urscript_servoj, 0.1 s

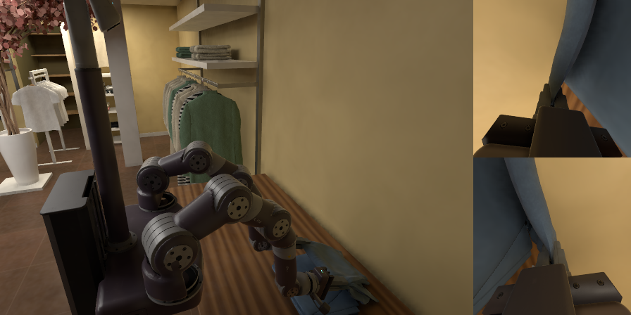R joints -10 64 52 55 13 -64 -92, 618 -138 126, 95 -4 -30, 30 -1 95, 11. L joints -15 68 43 60 14 -64 -92, 621 88 124, 95 -3 -30, -30 0 -95, 11. Torso joints 864. Base. Camera 30 -707 877, 32 88 -36, 94 -34 -1
servoj([-0.1700, 1.1147, 0.9129, 0.9543, 0.2203, -1.1145, -1.6083]) # right
rq_move(226) # right
servoj([-0.2647, 1.1926, 0.7476, 1.0481, 0.2498, -1.1160, -1.6019]) # left
rq_move(226) # left
set_torso([0.864])
set_base([0.000, 0.000, 0.0000])

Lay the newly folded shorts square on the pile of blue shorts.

servoj([-0.1794, 1.1251, 0.9418, 0.9648, 0.2231, -1.1568, -1.5905]) # right
rq_move(233) # right
servoj([-0.2768, 1.2013, 0.7754, 1.0619, 0.2592, -1.1579, -1.5969]) # left
rq_move(233) # left
